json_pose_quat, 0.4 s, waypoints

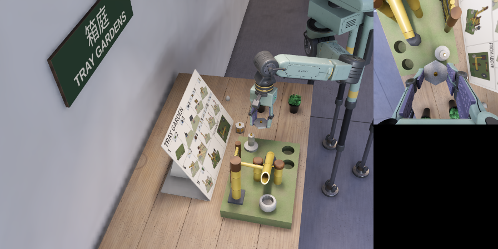R 725 264 1008, 8 6 -99, 54 -84 0, 48. Base. Camera 1395 1166 2091, -27 -67 -69, -88 46 -10
{"arm": {"position": [0.725, 0.264, 1.008], "rotation": [0.016, -0.958, -0.283, -0.049], "gripper": 0.048}, "base": [0.000, 0.000, 0.000]}

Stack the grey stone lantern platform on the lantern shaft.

{"arm": {"position": [0.767, 0.267, 0.996], "rotation": [0.010, -0.987, -0.151, -0.054], "gripper": 0.038}}
